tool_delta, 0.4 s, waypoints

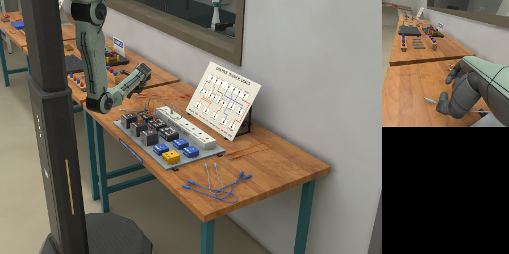R -324 979 2382, -41 90 14, 16 -8 98, 13, tips 22 34 129, 23 79 131, 8 52 89, -13 49 80. Base. Camera 1078, 0 44 90, 100 -1 0

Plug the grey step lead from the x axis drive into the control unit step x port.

R479500554498512500499t500499500i500500500m500500500r500500500 B500500500
